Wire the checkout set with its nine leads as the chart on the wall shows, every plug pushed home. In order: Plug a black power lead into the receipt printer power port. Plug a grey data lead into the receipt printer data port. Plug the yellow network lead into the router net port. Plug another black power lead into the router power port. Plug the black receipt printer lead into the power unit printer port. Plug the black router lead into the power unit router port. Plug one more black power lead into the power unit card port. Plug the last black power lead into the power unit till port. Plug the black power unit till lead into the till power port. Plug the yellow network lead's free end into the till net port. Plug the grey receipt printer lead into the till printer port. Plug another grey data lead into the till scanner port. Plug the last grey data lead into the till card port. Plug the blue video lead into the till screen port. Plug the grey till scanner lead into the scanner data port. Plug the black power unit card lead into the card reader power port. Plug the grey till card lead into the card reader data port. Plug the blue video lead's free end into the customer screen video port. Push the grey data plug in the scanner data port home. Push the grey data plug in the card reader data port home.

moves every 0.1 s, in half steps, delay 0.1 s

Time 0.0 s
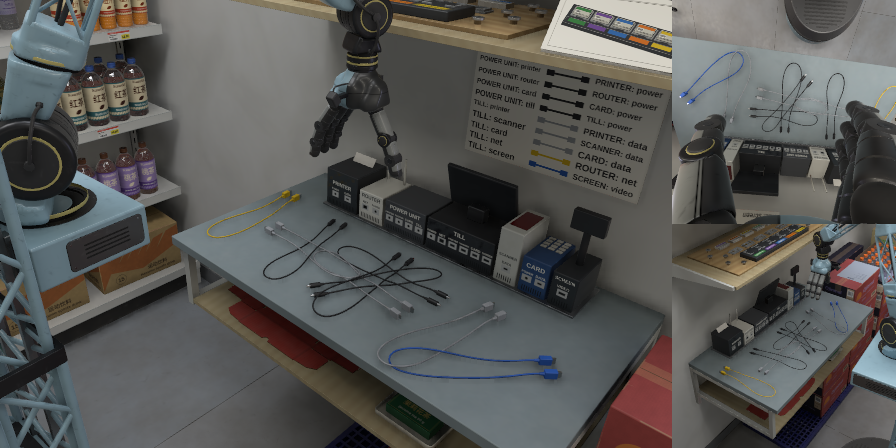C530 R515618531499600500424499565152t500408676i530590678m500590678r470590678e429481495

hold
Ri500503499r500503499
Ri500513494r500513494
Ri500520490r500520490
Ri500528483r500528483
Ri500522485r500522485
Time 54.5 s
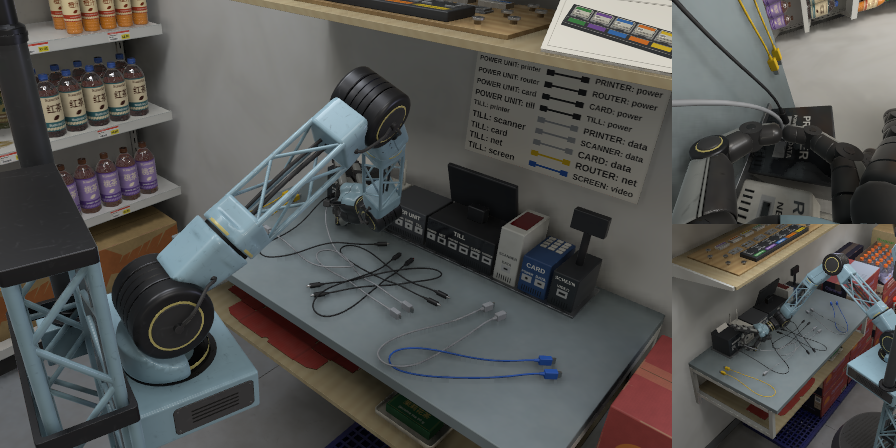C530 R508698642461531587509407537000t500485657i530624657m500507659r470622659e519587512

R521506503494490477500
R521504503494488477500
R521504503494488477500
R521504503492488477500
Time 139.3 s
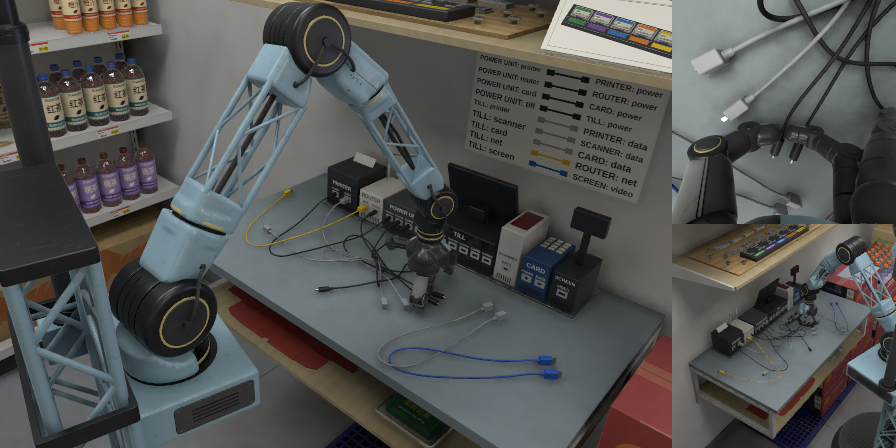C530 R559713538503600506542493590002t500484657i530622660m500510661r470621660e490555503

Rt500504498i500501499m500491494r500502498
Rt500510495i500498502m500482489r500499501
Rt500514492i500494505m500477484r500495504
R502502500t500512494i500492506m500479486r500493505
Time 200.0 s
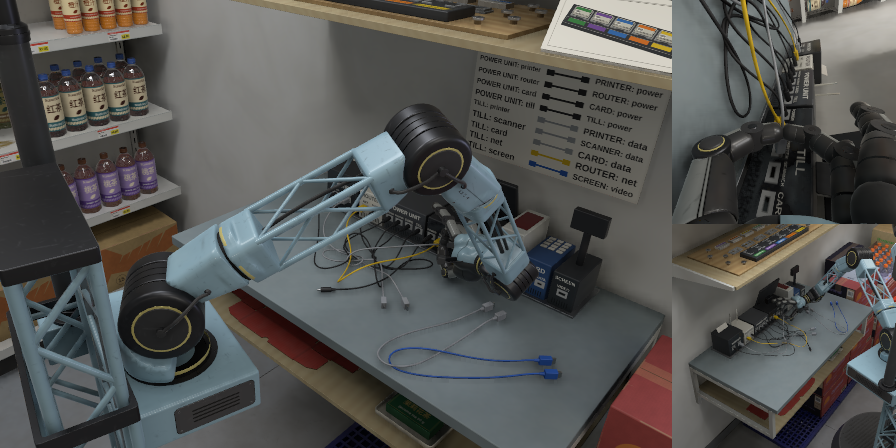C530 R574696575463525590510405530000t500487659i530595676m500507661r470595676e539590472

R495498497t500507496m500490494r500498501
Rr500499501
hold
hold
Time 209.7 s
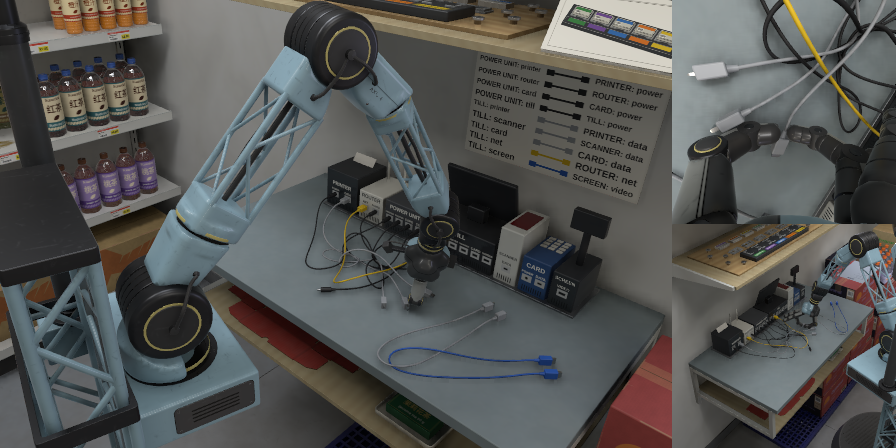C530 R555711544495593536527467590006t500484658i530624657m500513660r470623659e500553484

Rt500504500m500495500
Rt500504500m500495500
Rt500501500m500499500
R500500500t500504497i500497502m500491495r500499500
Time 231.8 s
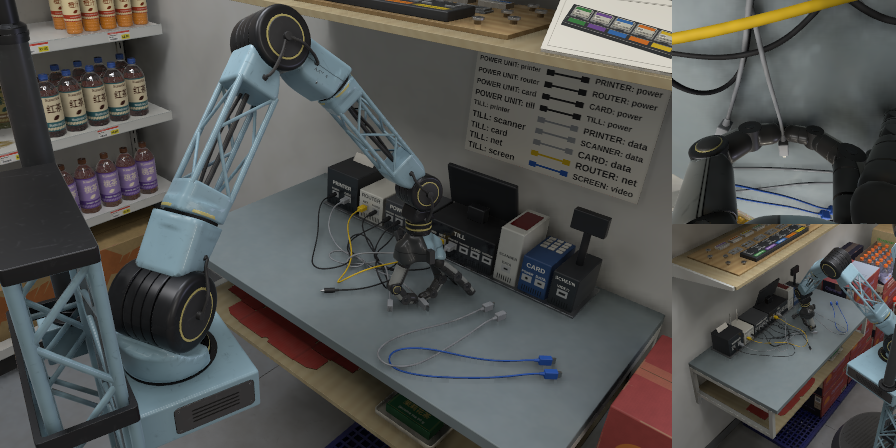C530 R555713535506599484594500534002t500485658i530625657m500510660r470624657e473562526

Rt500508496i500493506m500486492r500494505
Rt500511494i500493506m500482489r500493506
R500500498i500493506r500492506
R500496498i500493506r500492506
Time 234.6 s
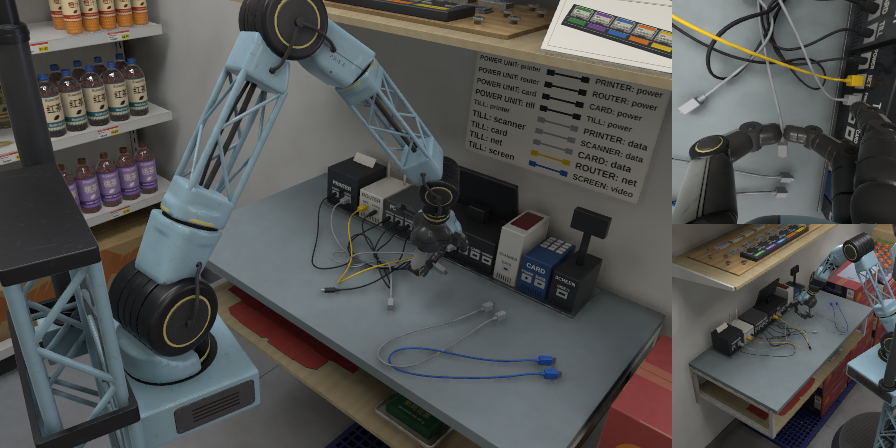C530 R563694548507593536565468569000t500486657i530595676m500509660r470594677e481547498

R518490521536464500500e559520474
R520490521539462502500
R519492519541462502500
R519492519543464501500
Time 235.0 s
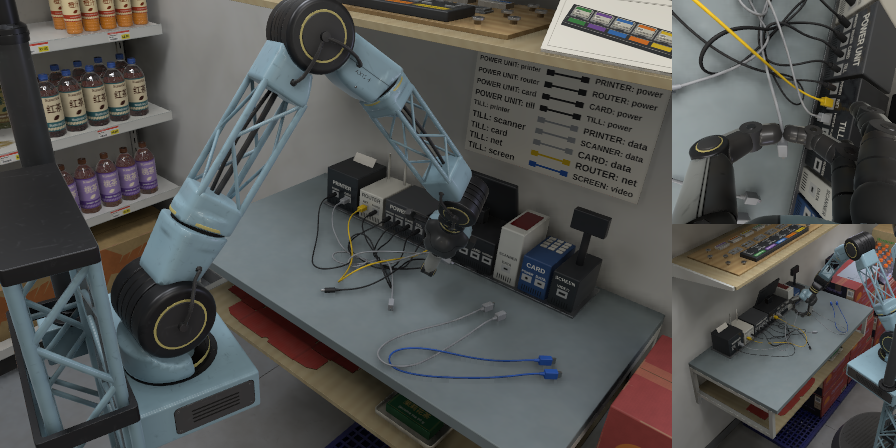C530 R566692553495581559546449573000t500486658i530595676m500508660r470594677e492551492

R517496518543464503500
R517498516543464505500
R514500514545464505500
R512504514548466507500t500511494e594580481
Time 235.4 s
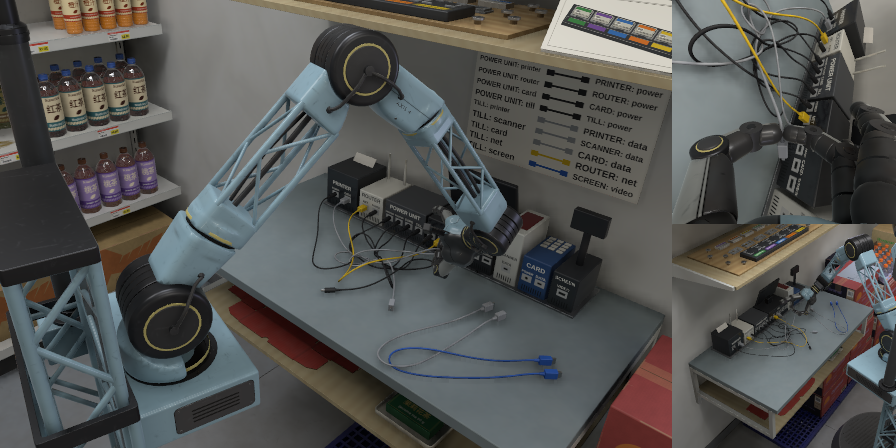C530 R569690558476560576528429565000t500486657i530595676m500508660r470594677e509561486

R514508514546468509500e596594481
R519518519542472509500e597606472
R526528524538476510500
R526532526530482509500
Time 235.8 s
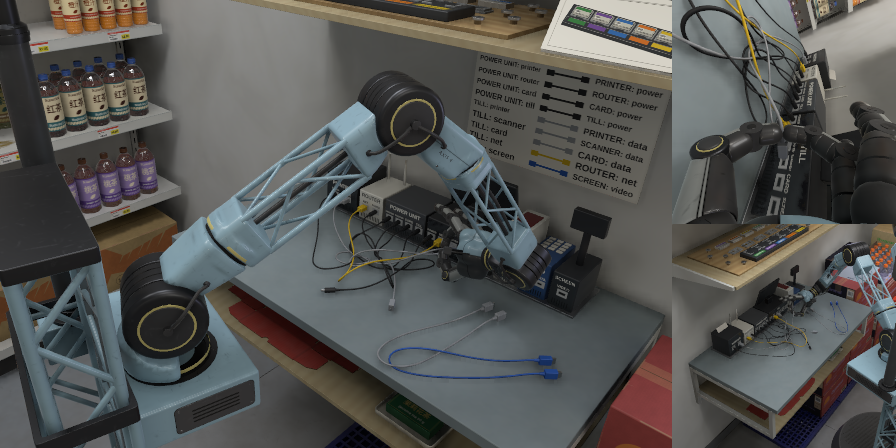C530 R573692562456534583519413545000t500486658i530595676m500508660r470594677e528579482

R522532523517490507500
R515522516
hold
hold
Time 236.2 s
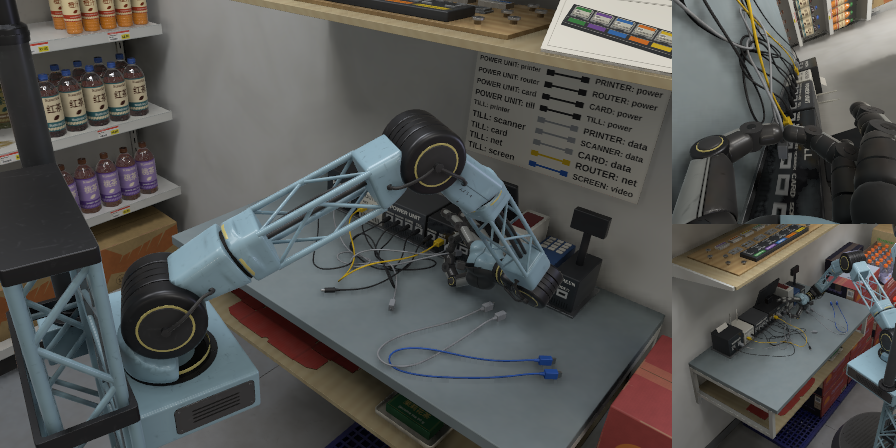C530 R577697566449523583519409537000t500486658i530595676m500508660r470594677e539595481

hold
Rt500508495i500499501m500487492r500499500
R500502502t500505498i500497501m500492496r500498501
R503502508500498500500i500498501r500499500
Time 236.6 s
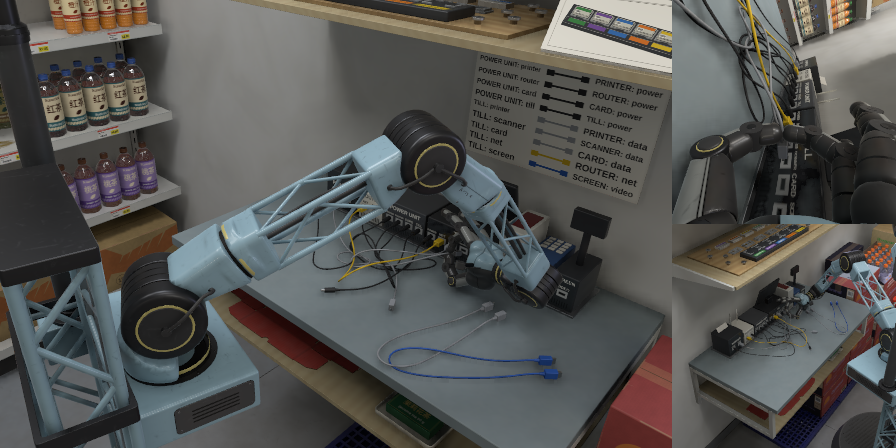C530 R577697566449523583520409537000t500486658i530594676m500508660r470594677e539596481

R508504515498498500500
R511504518496498501500t500506497i500501499r500501499
R511502517
R508502511
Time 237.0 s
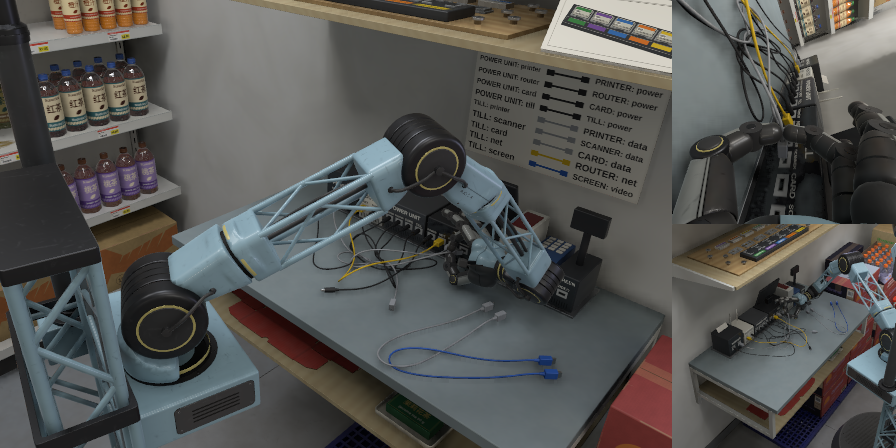C530 R578698569448524582519410539000t500485658i530593677m500508660r470593677e540598483

R503502506
R501500504500500500500
R501500504
R503502504
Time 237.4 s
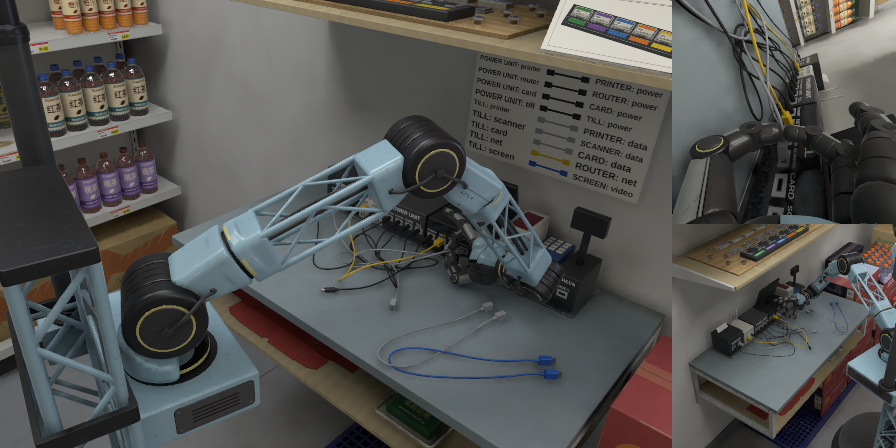C530 R579698570447524582519410539000t500485658i530593676m500508660r470594676e540599484

Ri500501500m500490494r500501500
R504500501t500508496m500488494
Rt500509495m500487492
Rt500510494m500485491
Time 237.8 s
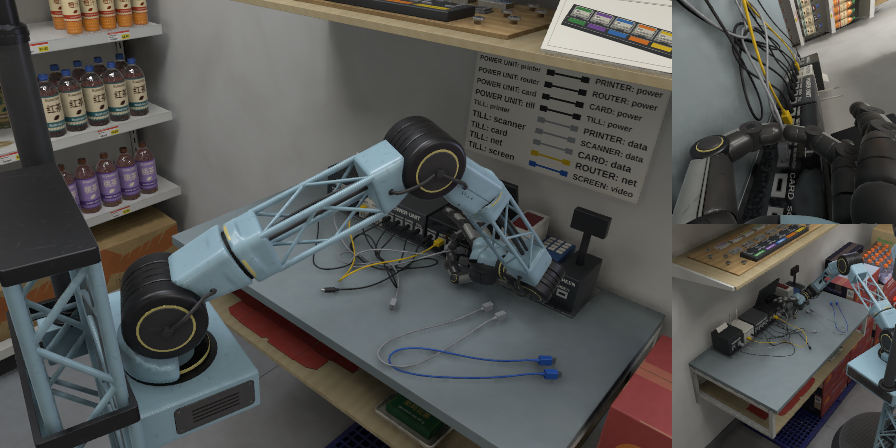C530 R579698571448524582519410539000t500485658i530594676m500508660r470595676e540599484

Rt500511494m500483490
R502500502t500512493m500482489
R507500505
R509500507
R509500505504504501500
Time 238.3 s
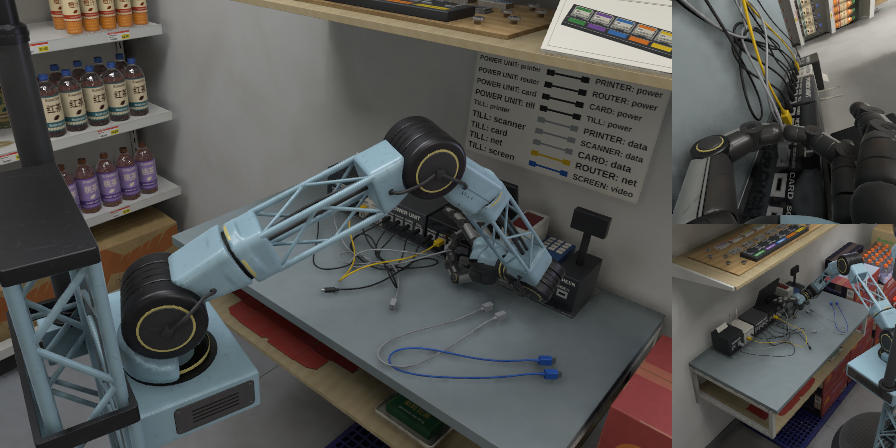C530 R580698571448524582519410539000t500486658i530594676m500508660r470595676e540600484

R511500502507506505500
R514500500507508507500
R511500502505510503500
R507500507499518496500
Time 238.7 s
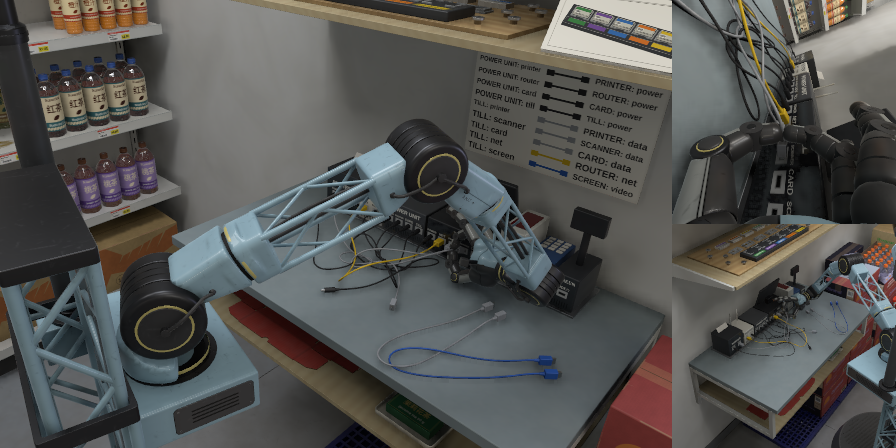C530 R580697571450520584523409535000t500486658i530594676m500508660r470595676e541600482

R506500509495524493500
R505500505492526491500
R509504503495518493500
R512504500500502498500
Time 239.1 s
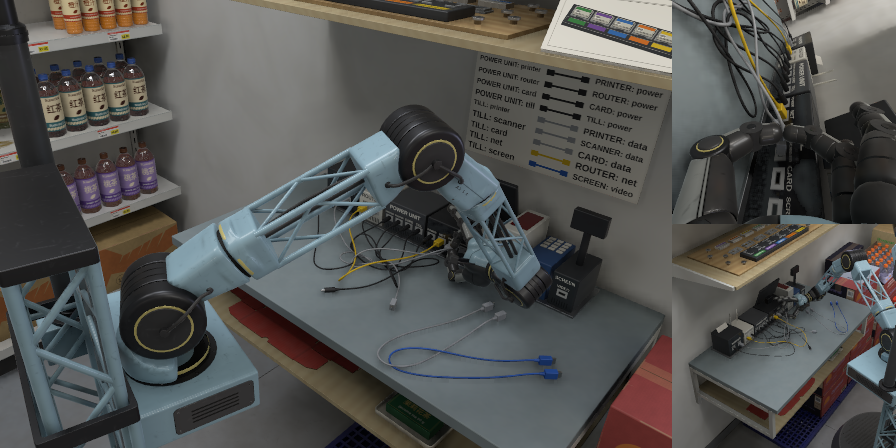C530 R580697571465523591525409533000t500486658i530594676m500508660r470595676e538592480

R516504499503488504500
R516504499505478507500
R514504502505480507500
R509506505502492502500
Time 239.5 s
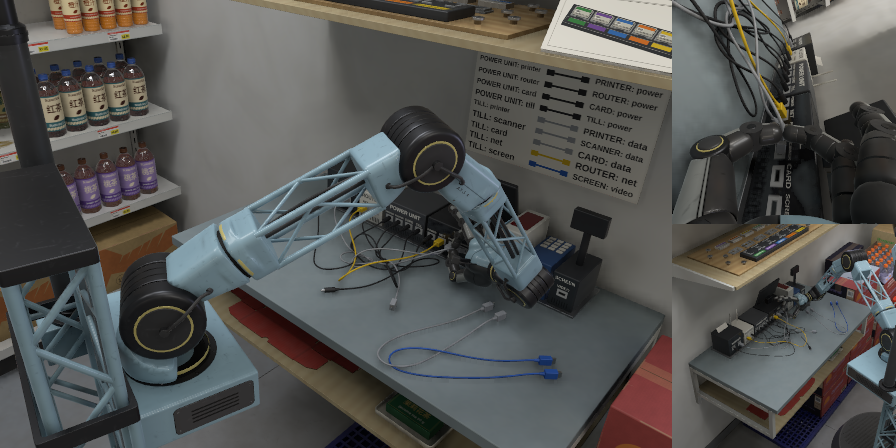C530 R581697571459522589525409533000t500486658i530594676m500508660r470595676e539595480

R506504509499506496500
R504504510497512494500
hold
R507504507500494502500
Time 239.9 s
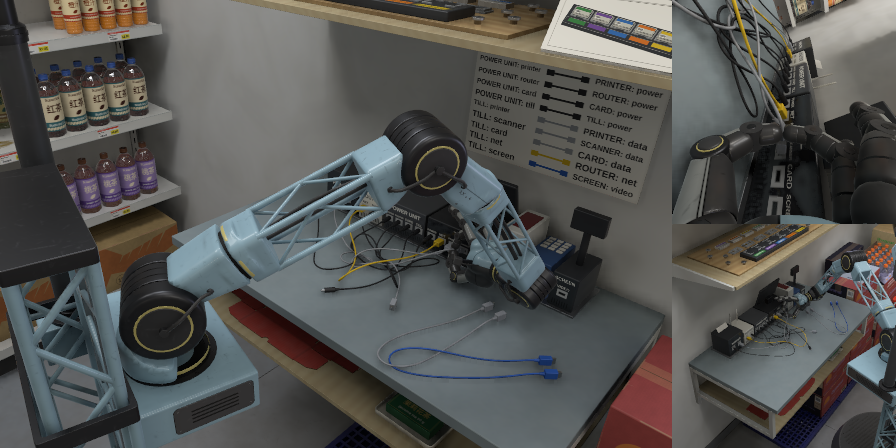C530 R581697571460522589525409533000t500486658i530594676m500508660r470595676e539595480

R509504507503488506500
R509504505503490504500
hold
hold
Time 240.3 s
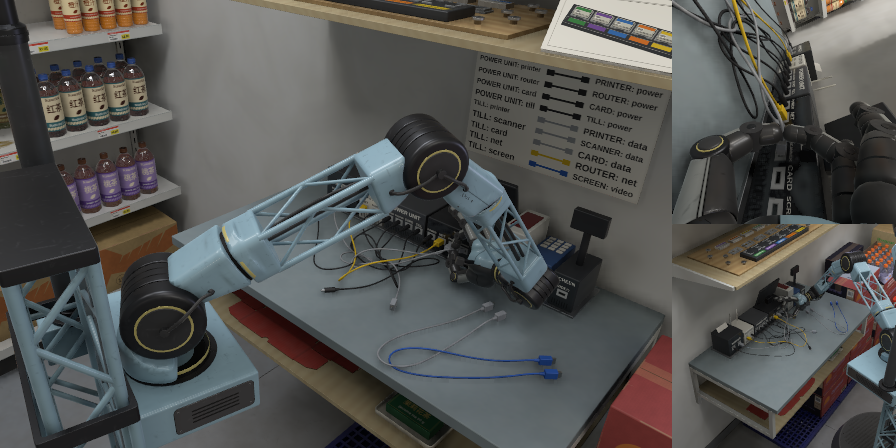C530 R581697571456520587525409534000t500486658i530594676m500508660r470595676e541597480

hold
R509504507499498496500
R509506507498494486500
R509506509495492479500
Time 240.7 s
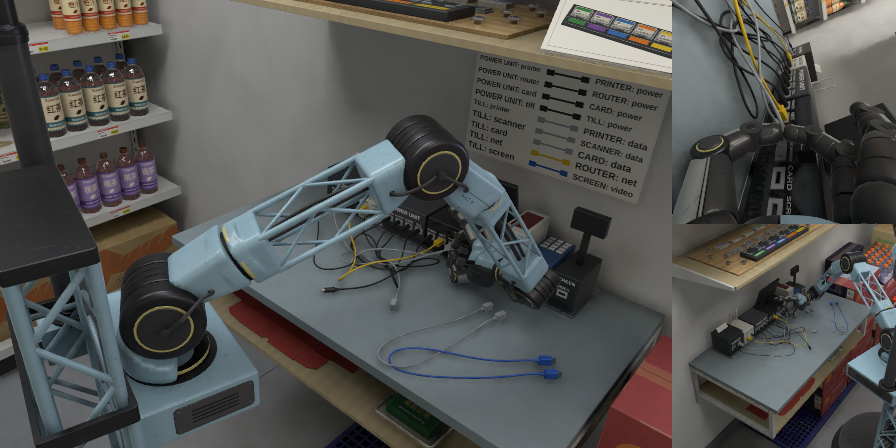C530 R581697571455521587524409534000t500486658i530594676m500508660r470595676e541598480

R511508506494490475500
R511508506494488475500
R511508506494488475500
R511506508494490475500
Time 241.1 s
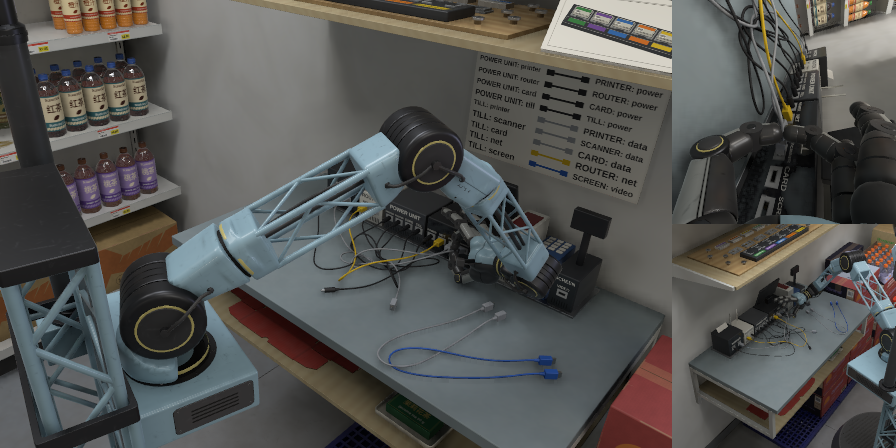C530 R581698570454531583506408538000t500486658i530594676m500508660r470595676e538594482

R513506506494490475500
R513506506492490475500
R513506506492490475500
R511504508494488475500
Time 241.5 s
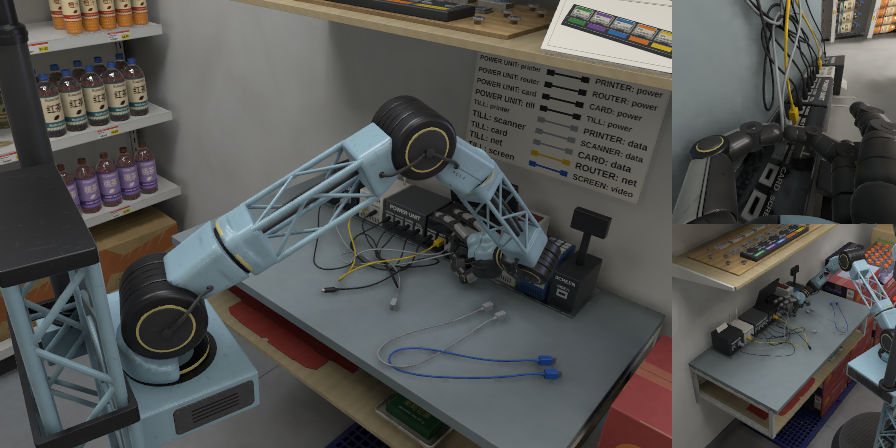C530 R580699570455543578487410542000t500486658i530594676m500508660r470595676e535590485

R513506506494488475500
R513504506494490475500
R511504506494490475500
R511504506492488475500
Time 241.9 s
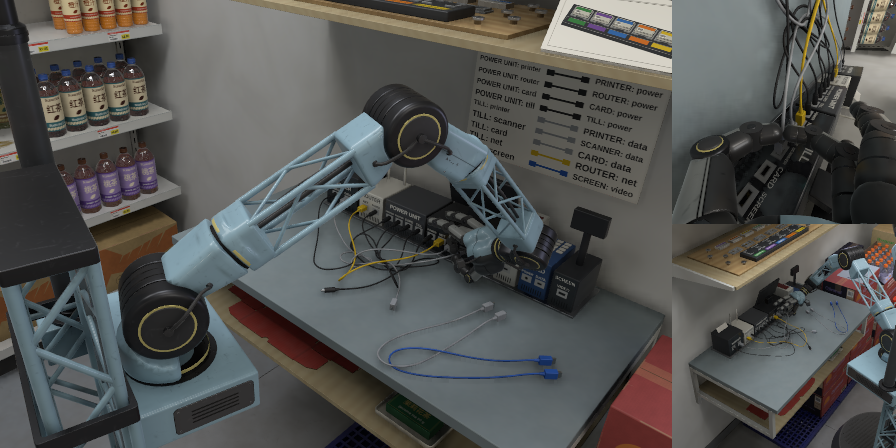C530 R581700569458554573469416544000t500486658i530594676m500508660r470595676e531585487

R511502508492488475500
R509500509495492481500
R509500509501496492500
R511500508507496503500
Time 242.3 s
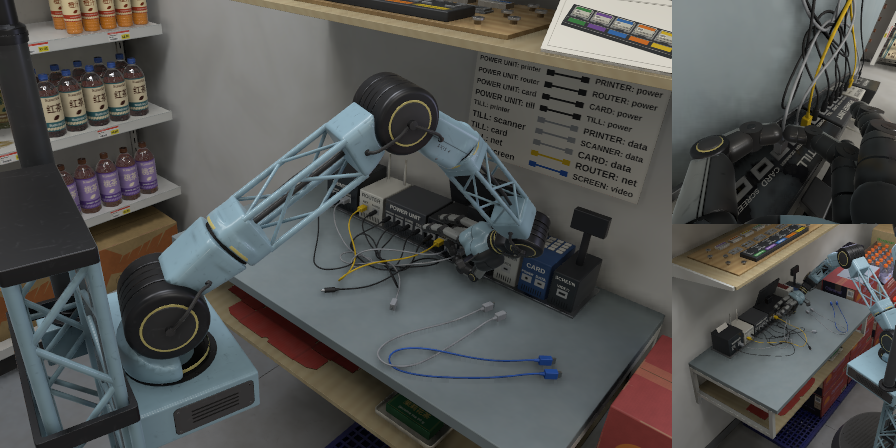C530 R581702569463563568453424545000t500486658i530594676m500508660r470595676e527581489

R511500508512498510500
R510500511514498514500
R509498509515498516500
R509498509512498512500
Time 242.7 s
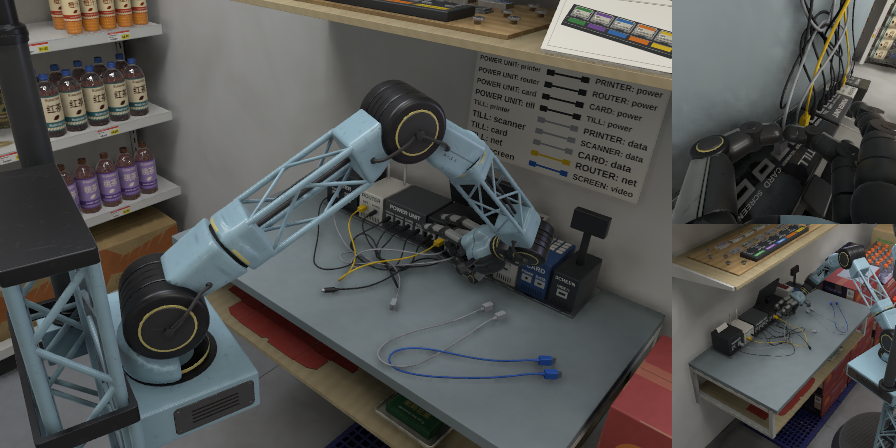C530 R581702569458555572458417538000t500486658i530594676m500508660r470595676e533587485

hold
R506498509502500500500
R506500509497500496500
R508500509497500494500
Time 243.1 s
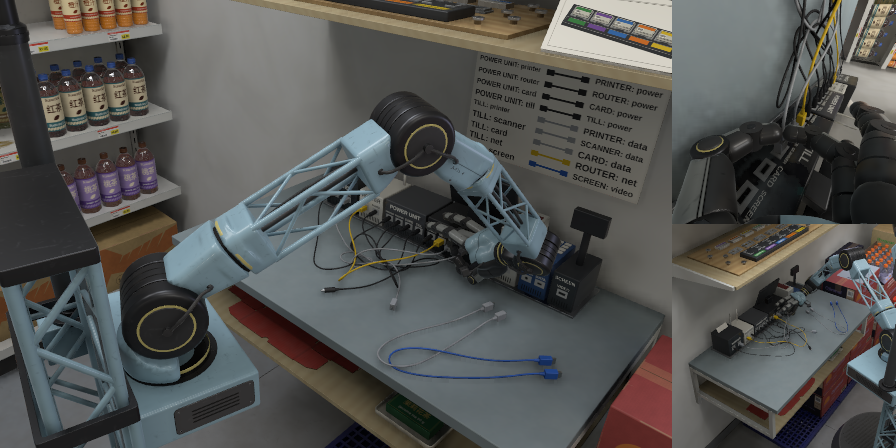C530 R582701569456550574461415535000t500486658i530594676m500508660r470595676e534589484

hold
hold
R505498507
hold
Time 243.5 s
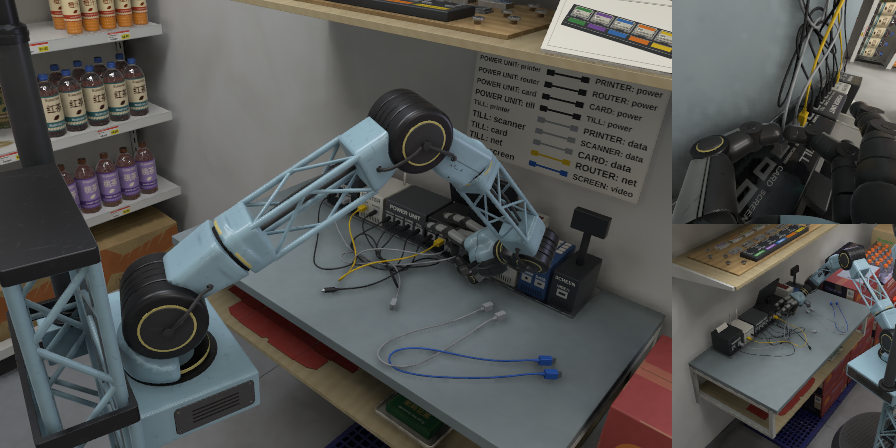C530 R582702570457552574460416536000t500486658i530594676m500508660r470595676e533588485

hold
R507498507
R508498509
hold
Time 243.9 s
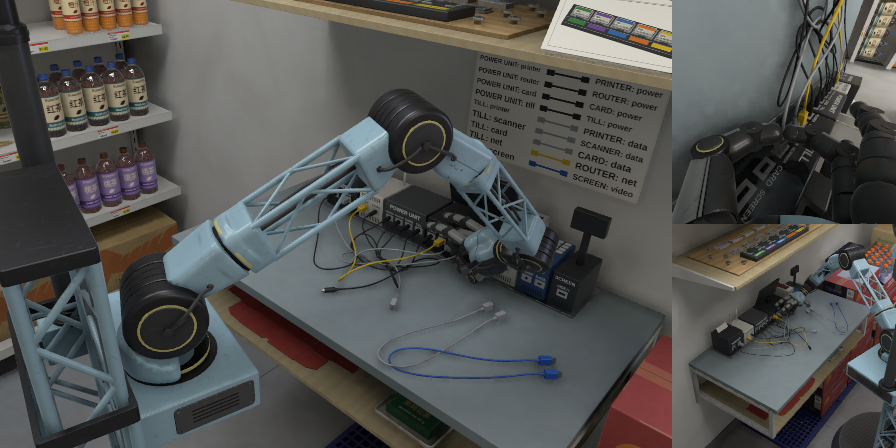C530 R582702570457552574460416536000t500486658i530594676m500508660r470595676e534588485

R508498509
hold
hold
hold
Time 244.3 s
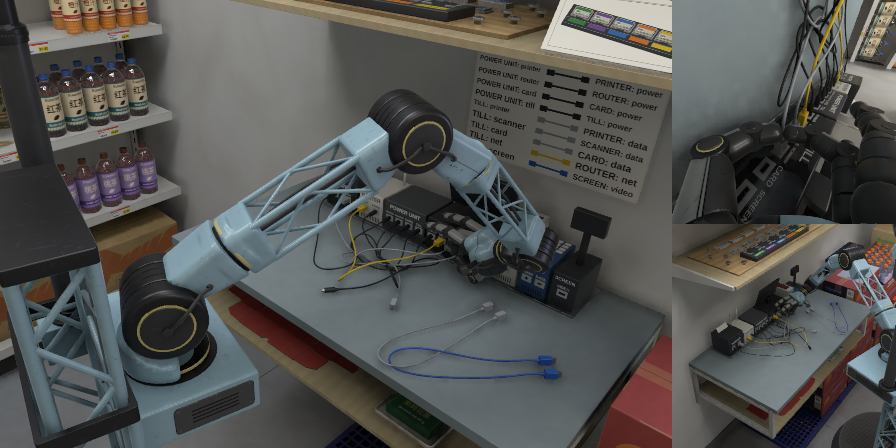C530 R582702570457552574460416536000t500486658i530594676m500508660r470595676e534588485

R505496505493500497500t500510494i500502499m500484490r500502499
R502496502487500492500t500503496i500513494m500495495r500513493
R498494500481502485500t500494499i500519490m500508499r500517491
R498496500477502481500t500490500i500522486m500514500r500522487
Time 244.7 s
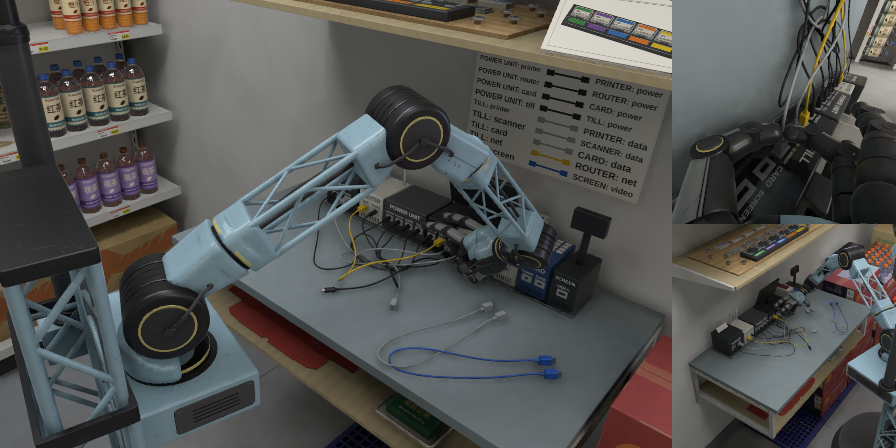C530 R582702570460558571457420541001t500485658i530602673m500509659r470602673e530583488

R497492496472504480500t500490500i500516489m500515501r500518487
R497492496471504480500i500513490m500509501r500513490
R497486492473504482500t500497500
R500480488477504483500
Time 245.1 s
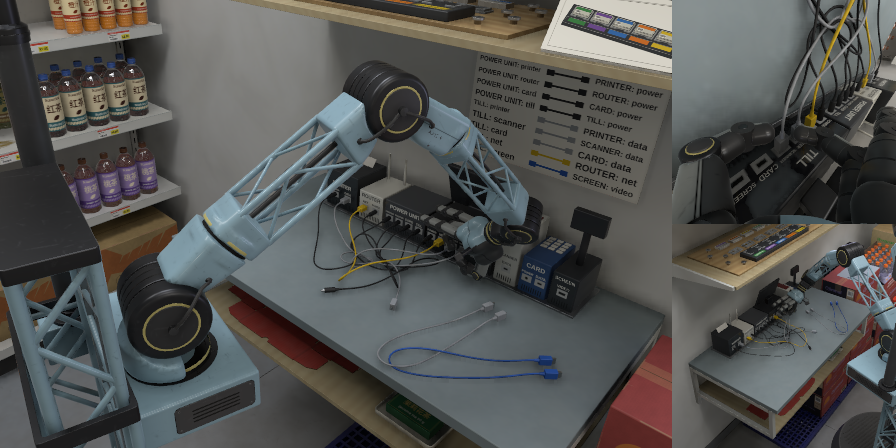C530 R582701569469573561450433555024t500476658i530622660m500523660r470621660e522576492

R500468478482502487500t500501500m500499500
R501458471484502488500e453458512
R506460461484506490500
R512470451483510493500
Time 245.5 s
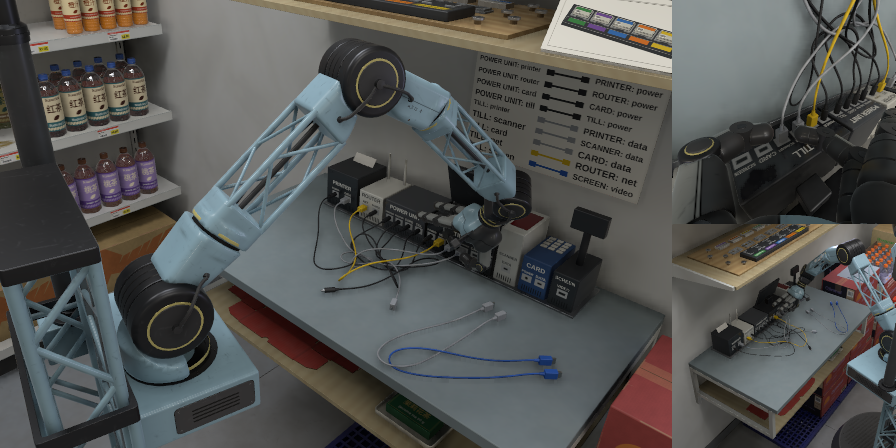C530 R582694563480584550445448565024t500475657i530624658m500522660r470625657e510565496

R515494441476516490500
R514516435471522486500
R516518433471524482500
R523516427471524480500e456486531
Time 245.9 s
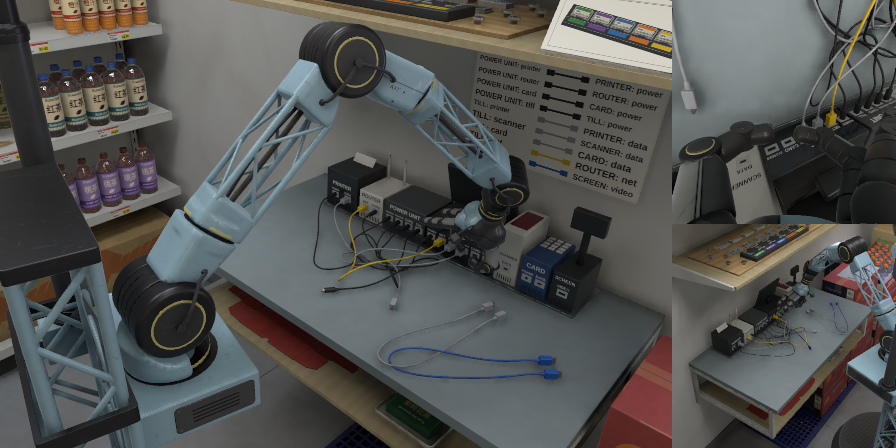C530 R585693552491592538450462578023t500476657i530624657m500522660r470625657e504561497

R525516427471524480500e458494541
R526518433469524481500
R525518439471522482500
R520518450476518488500
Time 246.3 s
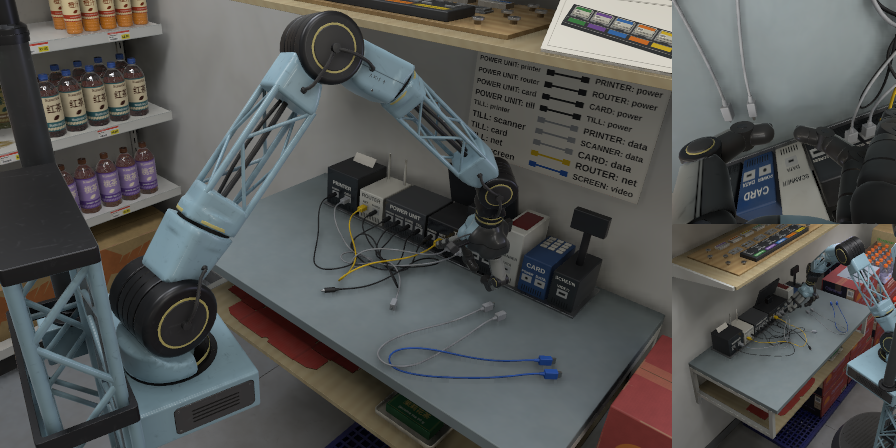C530 R591697536508598519461486591023t500476657i530624657m500522660r470625657e496559504

R513522469483512493500
R506526487
R501520496495502497500
R500508498498500498500
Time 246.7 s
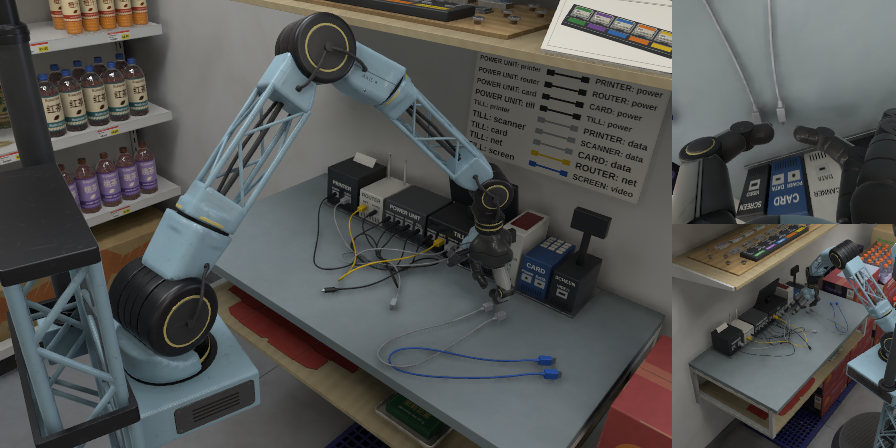C530 R594702529515599506470499595023t500476657i530624657m500522660r470625657e494562510

hold
hold
R493506497
R485512492
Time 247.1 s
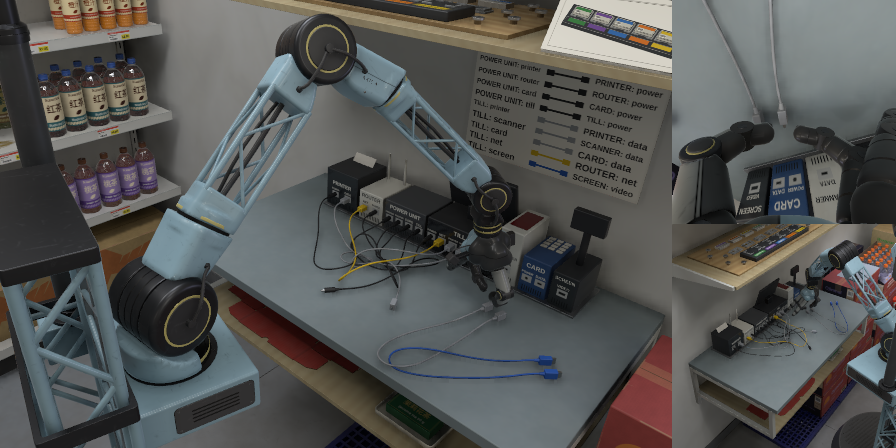C530 R594703528516599505470500595023t500476657i530624657m500522660r470625657e494562511

R480522489
R480528487
R484532488500498500500
R491532493e511508502
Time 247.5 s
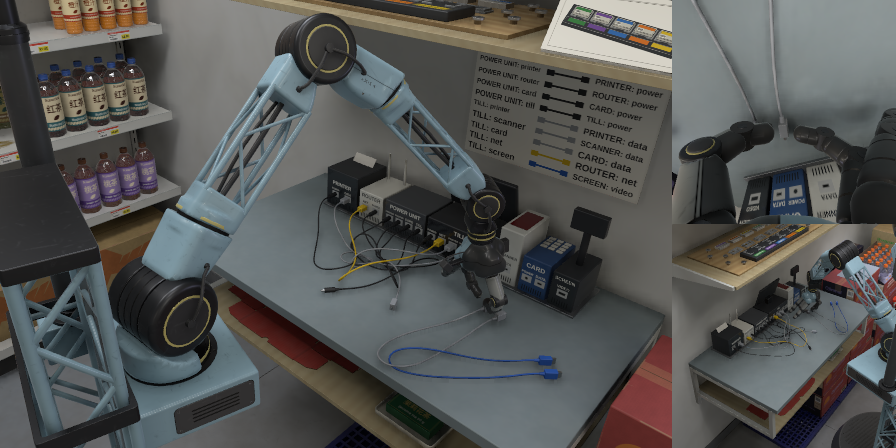C530 R590707526516599505470500595023t500476657i530624657m500522660r470625657e494562511

R498528498502498498500e511510506
R502520502e509508505
R502508502
Ri500502498
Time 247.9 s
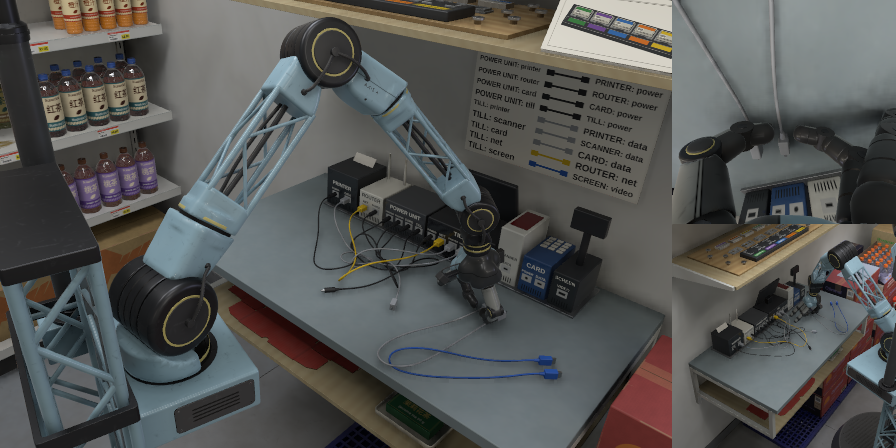C530 R589713526517598506468500595023t500476657i530625657m500522660r470625657e496564511

hold
Rt500499501
hold
R500502500
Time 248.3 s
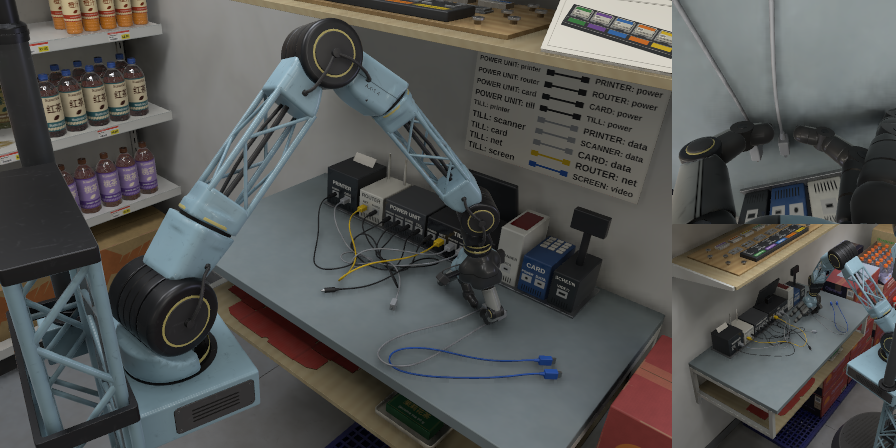C530 R589713526517598506468500595023t500476658i530626656m500522660r470625657e496564511

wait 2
R500504500
hold
R500502500
hold
Ri500501499
hold
Ri500500498
Rt500501500i500499500m500499500
Rt500505500m500495500
hold
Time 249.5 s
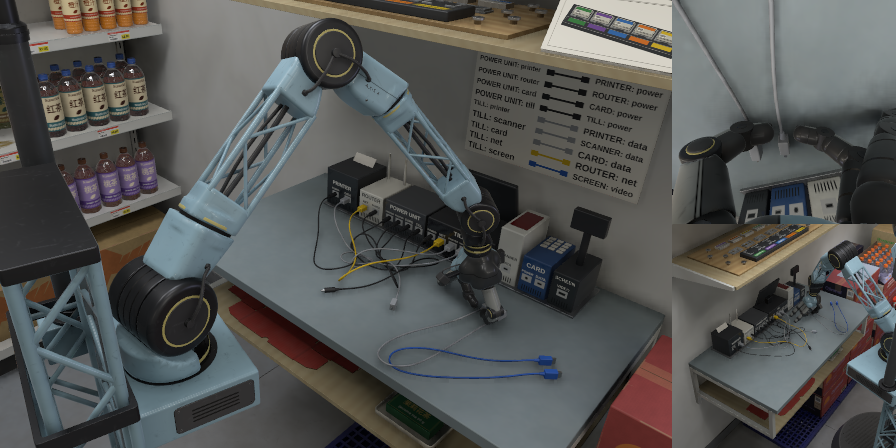C530 R589713526517598506468499595023t500476658i530625657m500522660r470625657e496564511

Ri500501499m500495500
Rt500504500i500501499m500495500
Rm500495500
Rt500503500m500495500
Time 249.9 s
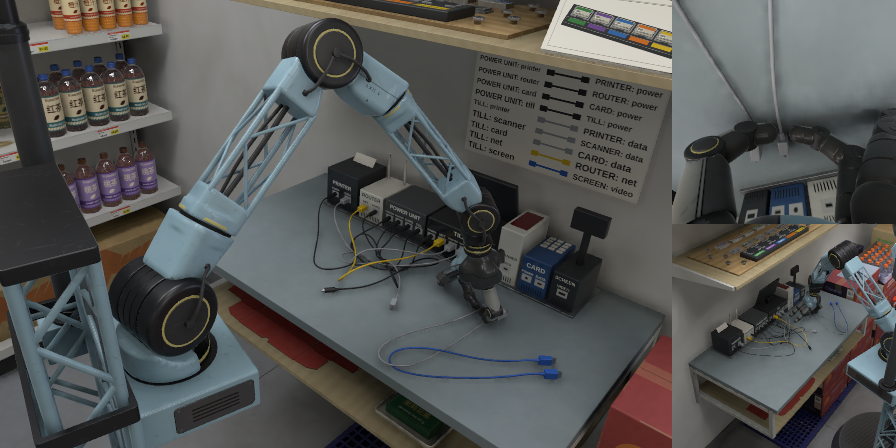C530 R589713526516598506468499595013t500480658i530624658m500516660r470625657e497564510

Rt500504500m500495500
Rt500504500m500495500
Rt500504500m500495500
Rt500504500m500500501
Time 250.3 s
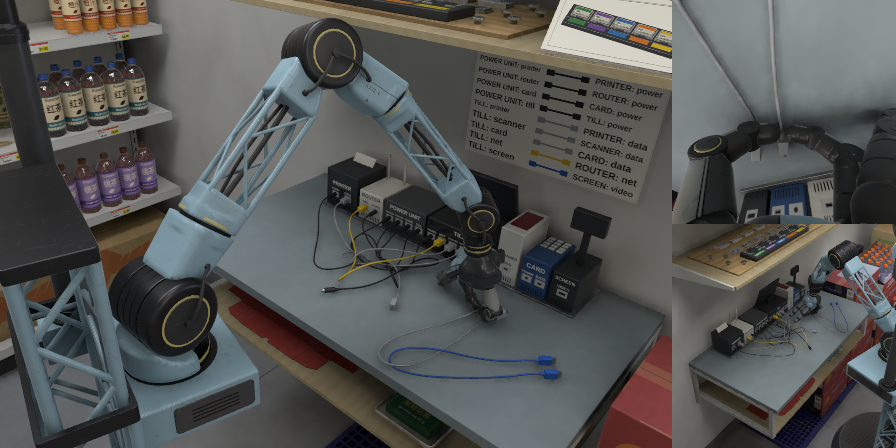C530 R589713526516598506468499595003t500484658i530624658m500510660r470625657e497564510

Rt500502499m500496498
Rt500507496i500497503m500489494r500496503
Rt500510493i500493506m500482489r500493506
Rt500511493i500490509m500482488r500493506
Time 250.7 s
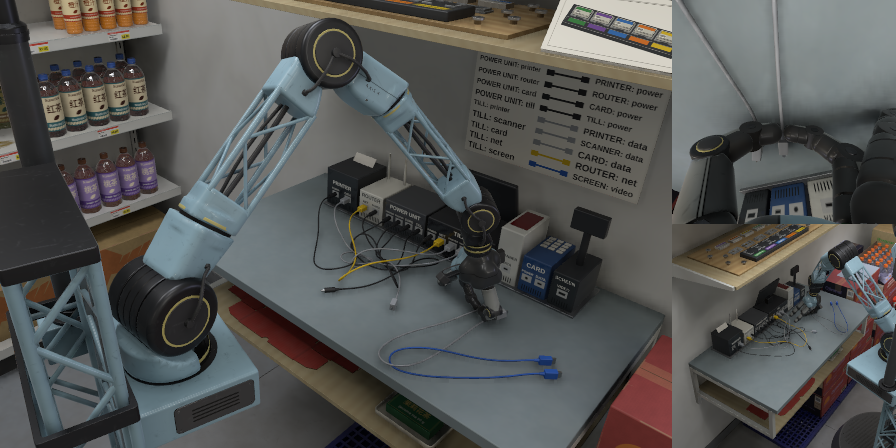C530 R589713526516598506468499595000t500485658i530624658m500509660r470623658e496564511

R502500498i500490508r500492506
R502494498t500511494r500492506
R502486498i500488509m500483490r500492506
R502478498i500490508r500492505
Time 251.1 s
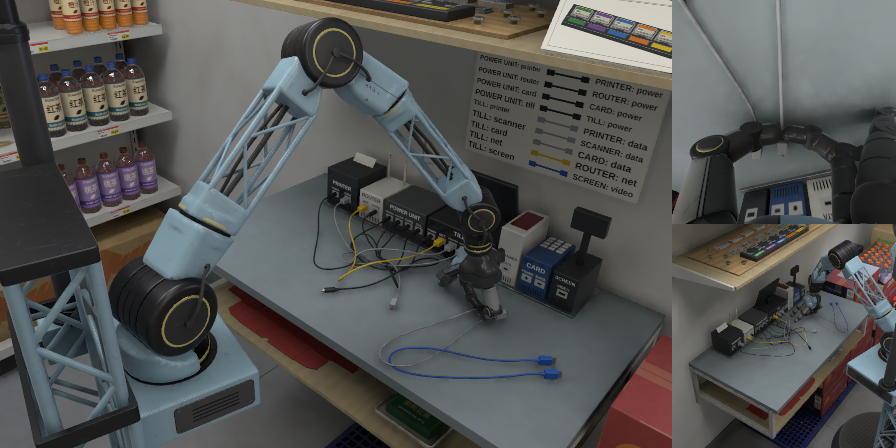C530 R589712526516598507468499595000t500486657i530619662m500508659r470614666e496563510

R502472498r500492505
R500470498t500510495i500498501m500484491
R500470500t500506496i500499501m500489494r500494504
R500476500t500505497i500498501m500491495r500495503
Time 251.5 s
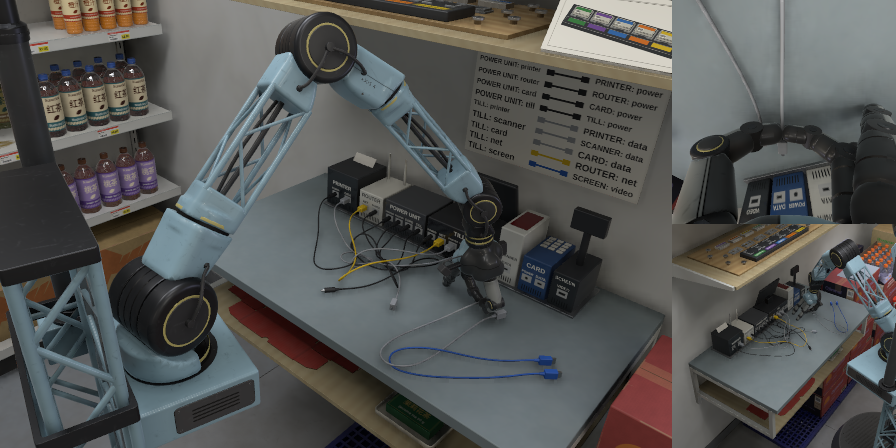C530 R589707526517598506468500595000t500486658i530608670m500508660r470605672e493561509

R500486500i500497502m500491495r500497502
Ri500498501r500500499
Ri500498501r500500499
hold
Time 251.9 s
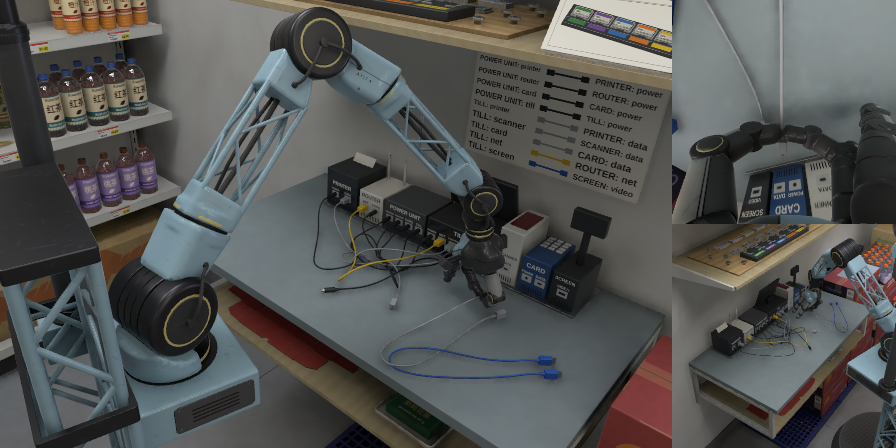C530 R589703526517598506468500595000t500486658i530605672m500508660r470601674e492559509

R500498500i500498501r500496502
R500484502503500504500i500497501r500494503
R499472506509500507500e499488482
R494472515521500515500t500507497i500497501m500490495e515490465
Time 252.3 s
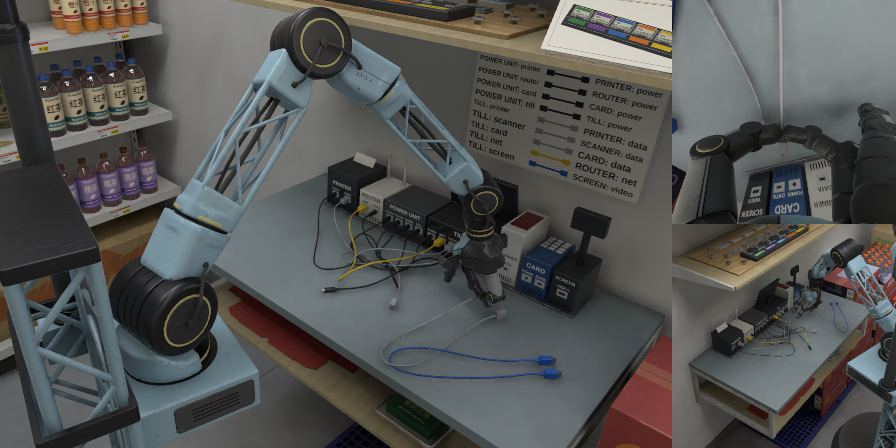C530 R589701526515599507468498595000t500486658i530602673m500508660r470597676e491558507

R490482526532502523500i500496502e538494447
R490488536541502528500i500495502m500490494e551500437
R487486543543502530500t500508496m500488493e555508439
R482484552543500530500t500509495i500497501m500486492e553514449
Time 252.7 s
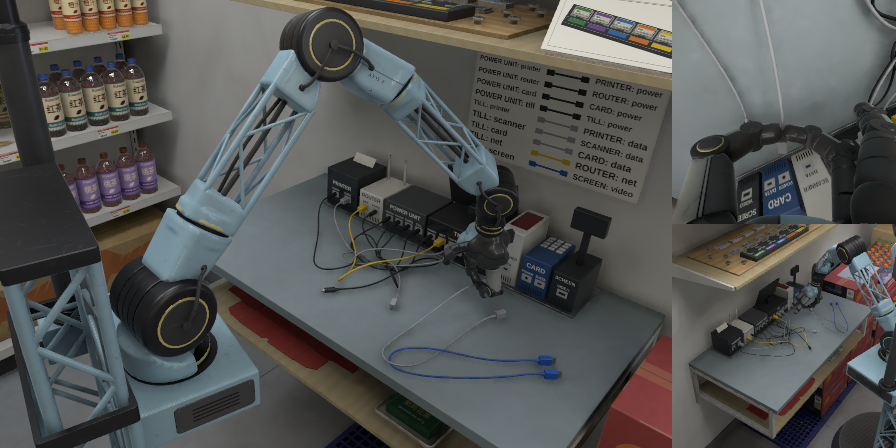C530 R587698532502596526471476593000t500486658i530598675m500508661r470595676e498557499

R481482558541500530500t500510494m500485490
R481488560541500530500t500511493m500483489
R483494557541502530500t500512493m500481488
R483496547543502530500t500510494m500484490r500501499
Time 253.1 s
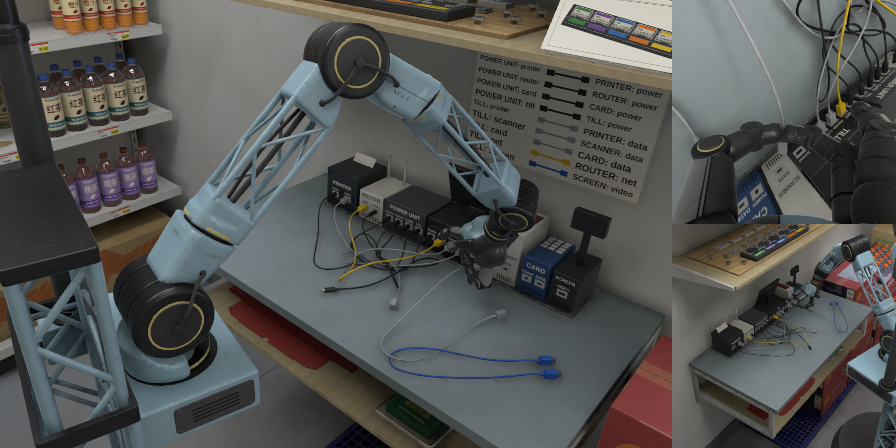C530 R583694544484583553480445581000t500486658i530595676m500508660r470595676e508561491

R484496537545502529500t500507496i500503499m500488493r500503498
R486500529546502531500t500505497i500507497m500491495r500507496e569554463
R492504528545504529500t500504498i500511494m500494497r500511494e570562467
R501516532539504526500i500512493r500512493e567570475
